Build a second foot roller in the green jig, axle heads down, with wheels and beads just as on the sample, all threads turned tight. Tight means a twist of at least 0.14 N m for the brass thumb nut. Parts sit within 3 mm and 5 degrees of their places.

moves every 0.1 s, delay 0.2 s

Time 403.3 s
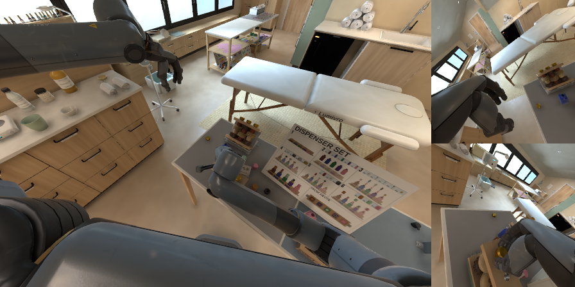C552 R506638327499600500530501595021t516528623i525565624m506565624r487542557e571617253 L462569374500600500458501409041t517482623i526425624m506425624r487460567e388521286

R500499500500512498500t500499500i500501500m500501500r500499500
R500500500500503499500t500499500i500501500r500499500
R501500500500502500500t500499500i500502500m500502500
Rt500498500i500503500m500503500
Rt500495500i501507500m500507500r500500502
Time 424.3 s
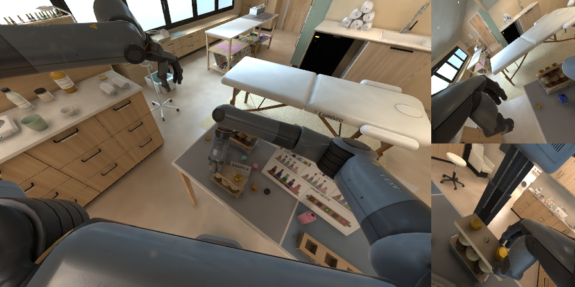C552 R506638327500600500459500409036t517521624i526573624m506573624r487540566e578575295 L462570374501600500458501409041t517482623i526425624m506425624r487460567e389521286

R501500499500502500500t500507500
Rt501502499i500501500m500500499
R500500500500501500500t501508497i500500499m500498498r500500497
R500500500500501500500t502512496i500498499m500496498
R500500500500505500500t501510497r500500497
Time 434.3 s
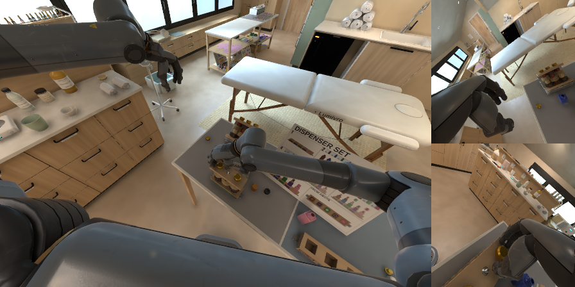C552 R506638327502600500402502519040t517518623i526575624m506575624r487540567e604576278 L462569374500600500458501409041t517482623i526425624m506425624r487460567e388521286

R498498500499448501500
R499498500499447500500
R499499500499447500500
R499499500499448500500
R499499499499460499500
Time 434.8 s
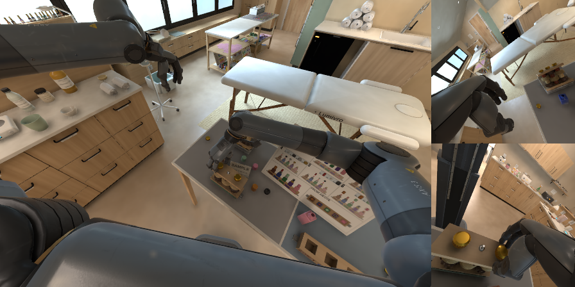C552 R506638328500600501437500423040t517518623i526575624m506575624r487540567e587572292 L462569374500600500458501409041t517482623i526425624m506425624r487460567e388521286

R500499499499480499500
hold
hold
hold
hold
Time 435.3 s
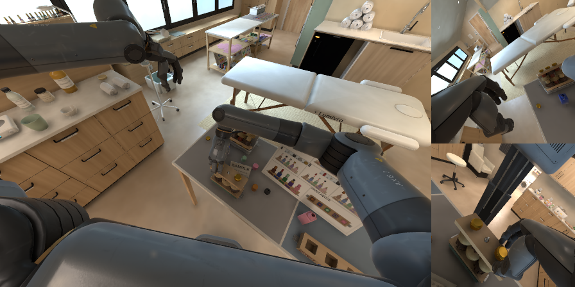C552 R506638328500600500460500408040t517518623i526575624m506575624r487540567e578572297 L462569374500600500458501409041t517482623i526425624m506425624r487460567e388521286

hold
hold
hold
hold
hold
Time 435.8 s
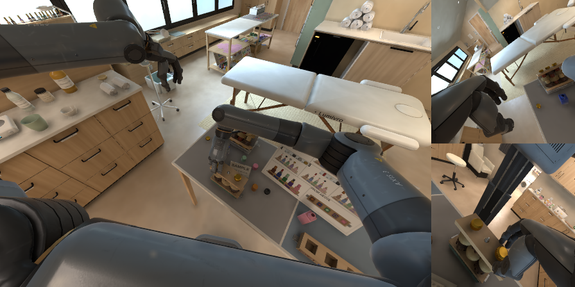C552 R506638327500600500460500409040t517518623i526575624m506575624r487540567e578572296 L462569374501600500458501409041t517482623i526425624m506425624r487460567e389521286

hold
R499500500500501500500t500505500i500495500m500495500
Rt500511500i499490500m500489500
R500500499500501500500t500511500i499489500m500488500
R501500499500502500500t500510500i499491500m500495500
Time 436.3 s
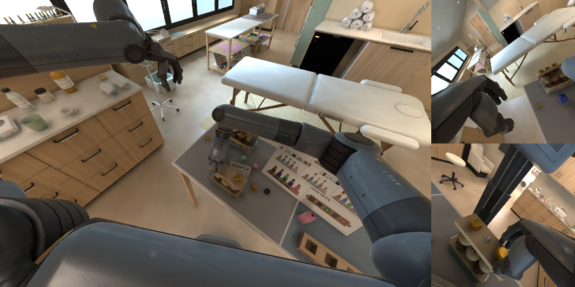C552 R506638327500600500459500409031t517523623i526571624m506570625r487540567e578572296 L462569374500600500458501409041t517482623i526425624m506425624r487460567e388521286

Rt500497500i500498500m500501500
R500500500500501500500t501512496i500495498m500494497r500500499
R500500500500501500500t503525491i499489496m500487494r500500497
R500500500500505500500t503527491i499489496m500487495e505497499
R500499500500521500500i499488496m500487495r500500497e518499493
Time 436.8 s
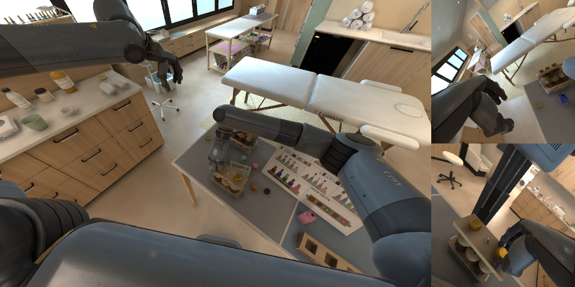C552 R506638327500600500457500410020t517528623i525565624m506565624r487540566e578572296 L462569374500600500458501409041t517482623i526425624m506425624r487460567e388521286

R500499500501537500500r500500497
R501499499501545500500t504526490i499487496m500486494r500500497
R501500499500546501500t504530488i499486495m500484493r500500497e538500478
R500500499500546501500t505533486i499484494m500482492r500500497
R499499500500547500500t505534485i499483494m500481492
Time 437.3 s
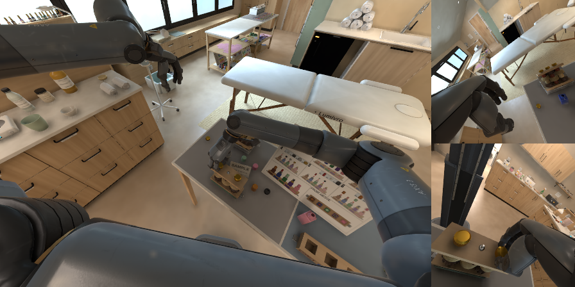C552 R506638328501600500411501455019t517529623i525564624m506565624r487540561e593572288 L462569374500600500458501409041t517482623i526425624m506425624r487460567e388521286

R499500500501546501500r500501498
R499500500501546501500r500501498e519513475
R499499499500546501500
R499500499501546500500t505532486m500482492r500501499
R499500500501546500500t507531487i499485495m500482492
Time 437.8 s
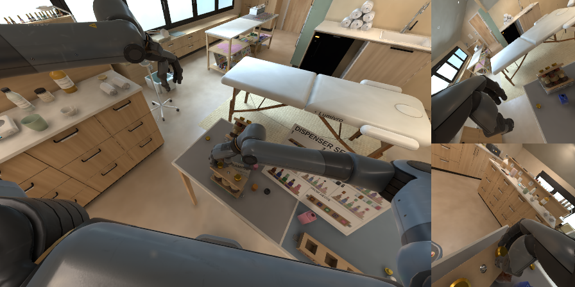C552 R506638327501600499408501540019t515529623i525564624m506565624r487541557e605577275 L462569374501600500458501409041t517482623i526425624m506425624r487460567e388521286

R499499501501544500500t506524492i499490497m500486495
R499499501501529500500t504509498i500497499m500495498
R500499501501512499500t501500500i500502500m500499500r500499500
R501500501501504499500t501499500i500504501m500500499
Rt501499500i500504501m500500499
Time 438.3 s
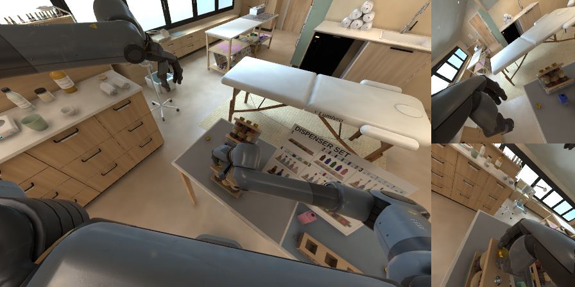C552 R506638327500600500447500585020t513528623i525562623m506567625r487542557e601592268 L462569374501600500458501409041t517482623i526425624m506425624r487460567e389521286

R501500500500502500500t501499499i500504500m500501499
R500500500500501500500t501495500i501506500m500504500r500500502
R500500499500496500500t502490500i501510500m500509500r500499505
R500500499500488500500t502493501m500506500r500500507
R500500500500470500500i500504501r500499506
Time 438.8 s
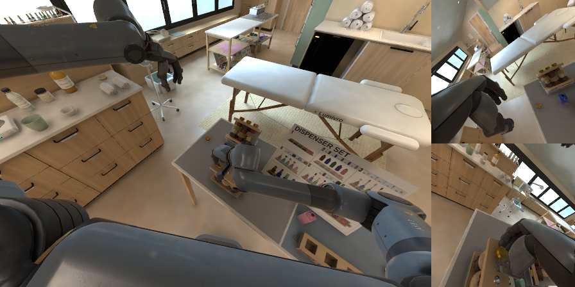C552 R506638327500600500447500585033t515522623i526570624m506572625r487541559e601593268 L462569374500600500458501409041t517482623i526425624m506425624r487460567e388521286

R501501500500454500500r500500505
R502499501500450500500
R501499502499452500500t501501500i500500499e498458529
R501499501499454500500i500501500
R499498500499454501500i500501500
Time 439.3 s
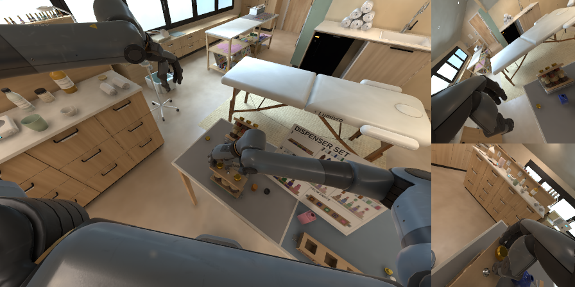C552 R506638328501600500401501516040t516518624i526574625m506575625r487540566e604573278 L462569374500600500458501409041t517482623i526425624m506425624r487460567e388521286

R499498500499453500500
R499498499499449500500
R500499500499445500500
R500500500499444500500
R499499500499451500500
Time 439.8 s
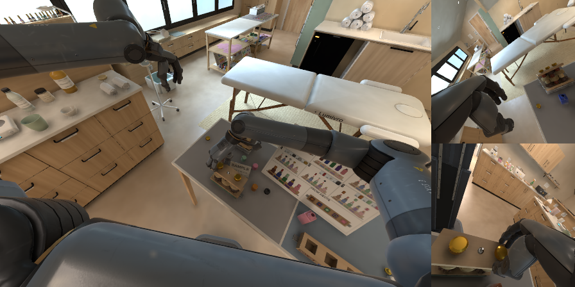C552 R506638328500600501423501436040t517518624i526575625m506575625r487540566e589570292 L462569374500600500458501409041t517482623i526425624m506425624r487460567e388521286

R499499499499472499500
R500499499500491499500
hold
hold
hold
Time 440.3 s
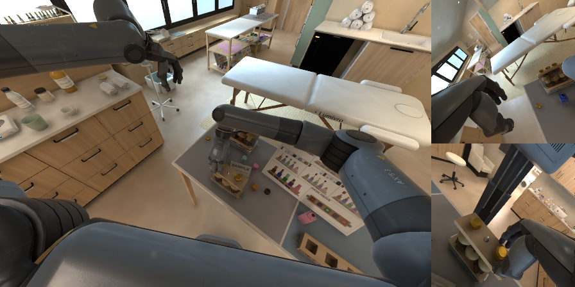C552 R506638328500600500460500409040t517518624i526575625m506575625r487540566e578570297 L462569374500600500458501409041t517482623i526425624m506425624r487460567e388521286

hold
hold
hold
R500500499
hold
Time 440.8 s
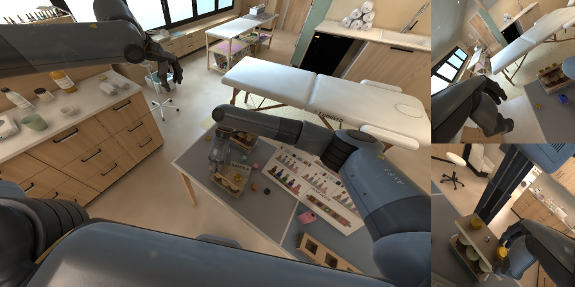C552 R506638328500600500460500409040t517518624i526575625m506575625r487540566e578570297 L462569374501600500458501409041t517482623i526425624m506425624r487460567e389521286

hold
Rt500501500i500498500m500499500
R500500499500501500500t500507500i499492500m500493500
R501500499500502500500t500512500i499487500m500488500
Rt500511500i499488500m500488500e501496501
